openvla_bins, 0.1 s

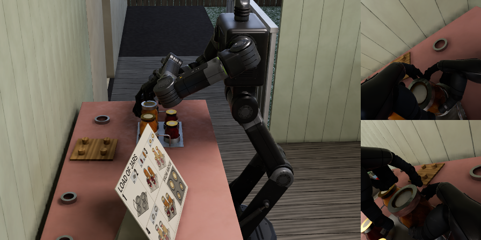R -146 -36 2216, 38 74 -56, -91 18 -38, 70, tips 15 10 125, 24 96 125, 6 94 125, -11 42 56, -22 41 51. L -142 -80 2188, -1 89 45, 97 -10 22, 82, tips 15 1 124, 24 -95 126, 6 -95 125, -10 -40 66, -22 -39 60. Base. Camera 1026, 1 -90 -44

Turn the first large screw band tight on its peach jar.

128 128 128 128 128 128 147 128 128 128 128 128 128 128 128 128 128 128 128 128 128 128 128 129 128 128 128 128 217 128 128 128 128 128 128 128 128 128 128 128 128 128 128 128 128 128 128
